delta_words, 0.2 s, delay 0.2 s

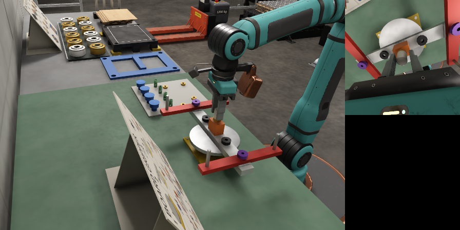R 159 487 778, 0 100 0, -21 0 98, 34. Base. Camera 632, 2 54 84, 100 -4 0

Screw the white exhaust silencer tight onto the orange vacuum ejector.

R right 0 ccw 2 close 16 B500500500
